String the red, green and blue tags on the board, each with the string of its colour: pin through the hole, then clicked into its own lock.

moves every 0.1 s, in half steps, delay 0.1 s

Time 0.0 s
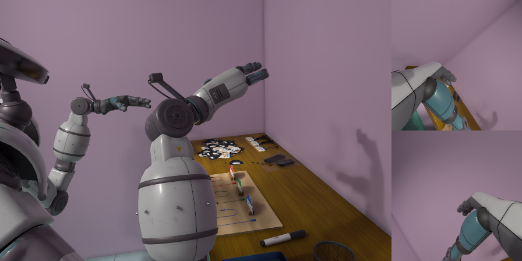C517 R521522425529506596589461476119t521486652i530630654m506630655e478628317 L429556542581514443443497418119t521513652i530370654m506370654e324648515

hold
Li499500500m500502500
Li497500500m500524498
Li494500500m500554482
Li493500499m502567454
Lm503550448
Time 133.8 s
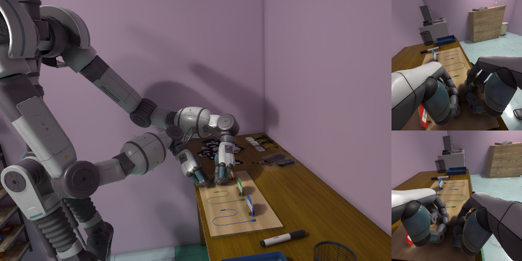C517 R502631497558581499493504400000t525547633i529568636m509555579e397591439 L509634496464593494480498598000t521451632i528435636m509444579e429572577

L493504499
Lt506483491i504518487m500500499
Lt505487493i503515490
Rt500507497i500493496 Lt505486493i504516490
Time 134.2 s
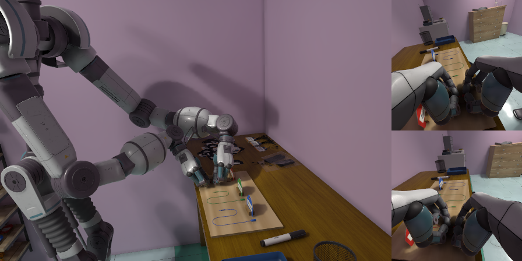C517 R502631497558581499493504400000t525547633i529568636m509555578e397591439 L508634496464593494480498598000t521451632i528435636m509444579e429572578

Rt500508497i500492496 Lt505484491i504518488
Lt505482490i504519486
L498506501t506479488i505521484m500500501
hold
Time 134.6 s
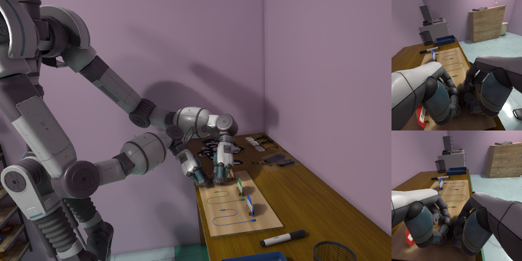C517 R502631497559581499493504400000t524547633i527568636m509555578e397591439 L508634496464593494480498598000t521451632i528435636m509444578e429572578

hold
hold
hold
L497504499
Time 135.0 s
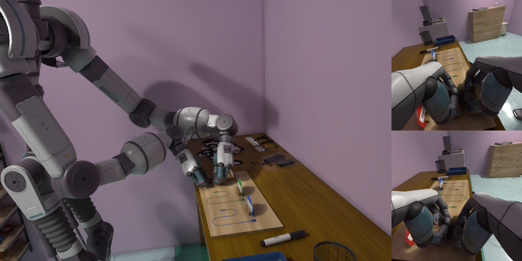C517 R502631497558581499493504400000t524547633i527568636m509555578e397591439 L508634496464593494480498598000t521451632i528435636m509444579e429572578

L495504498
L493504499
L493504499
hold
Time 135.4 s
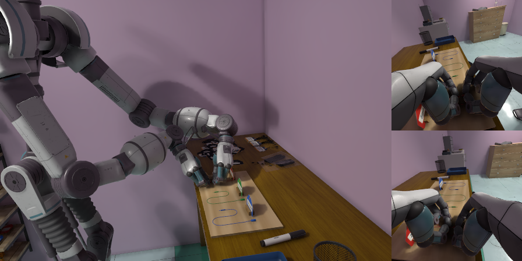C517 R502631497558581499493504400000t524547633i527568636m509555578e397591439 L508634496464593494480498598000t521451632i528435636m509444579e428572578

hold
Rt501510495i502489494m500500501
Rt503517491i504483490m500500502
Rt504521488i505479486m500500501
R504506500
Rt504522487
hold
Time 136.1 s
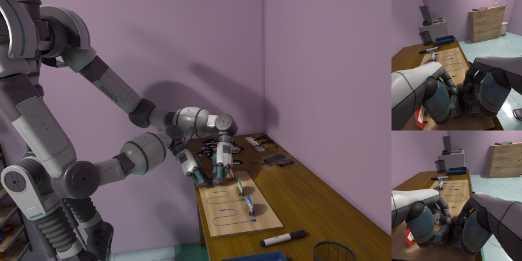C517 R502631497558581499493504400000t524547633i527568636m509555579e397591439 L507634496464593494480498598000t521451632i528435636m509444579e428572578

hold
hold
R504504500 L496504500
L493504499
R506504499
hold
L493504499
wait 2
R509504500 L493504499
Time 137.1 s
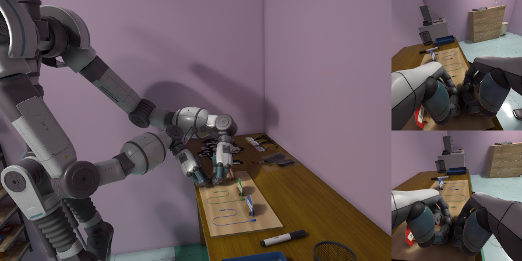C517 R502631497558581499493504400000t524547633i527568636m509555579e397591439 L507634496464593494480498598000t521450632i528435636m509444579e428573579

hold
R511504499 L490504498
hold
hold
hold
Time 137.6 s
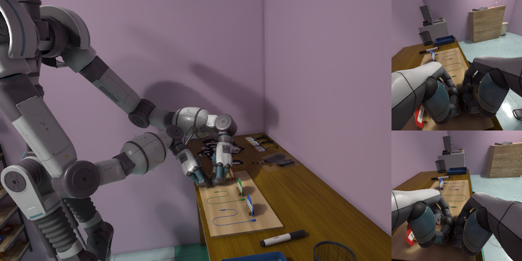C517 R502631497558581499493504400000t523548632i527568636m509555579e397591439 L507633496464593494480498598000t521450632i528435636m509444579e428573579

R511504499 L490504498499500503500
hold
R512504498 L487504498
L487504498501502502500
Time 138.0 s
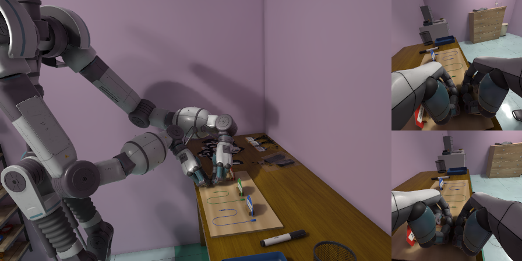C517 R502631497558581499493504400000t522548632i527568636m509555579e397591440 L507633496463593494479499598000t521450632i528435636m509444579e428573579

hold
hold
L488506499499500503500
hold
